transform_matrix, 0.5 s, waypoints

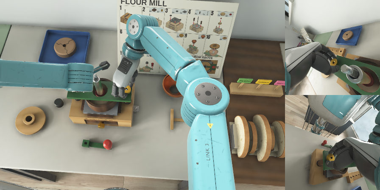R 479 -59 170, 0 -1 -100, -84 55 0, 22, tips 15 28 124, 24 65 125, 6 65 125. L 478 120 171, 0 0 -100, -55 -83 0, 22, tips 16 -28 124, 24 -65 125, 6 -66 124. Base. Camera 119 -123 918, 42 1 -91, 6 -100 2
right matrix: -0.550 -0.835 -0.003 0.479 -0.835 0.550 -0.009 -0.059 0.009 -0.002 -1.000 0.170; gripper: 0.022; thumb: 0.015 0.028 0.124; index: 0.024 0.065 0.125; middle: 0.006 0.065 0.125
left matrix: 0.834 -0.552 0.004 0.478 -0.551 -0.834 -0.003 0.120 0.005 0.001 -1.000 0.171; gripper: 0.022; thumb: 0.016 -0.028 0.124; index: 0.024 -0.065 0.125; middle: 0.006 -0.066 0.124
base: 0.000 0.000 0.000

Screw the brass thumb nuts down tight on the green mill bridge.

right matrix: -1.000 0.005 -0.003 0.478 0.005 1.000 -0.007 -0.059 0.003 -0.007 -1.000 0.172; gripper: 0.007; thumb: 0.018 0.056 0.114; index: 0.022 0.052 0.121; middle: 0.006 0.051 0.119
left matrix: -0.001 -1.000 0.000 0.477 -1.000 0.001 -0.002 0.120 0.002 0.000 -1.000 0.171; gripper: 0.006; thumb: 0.018 -0.054 0.114; index: 0.022 -0.051 0.121; middle: 0.005 -0.053 0.119
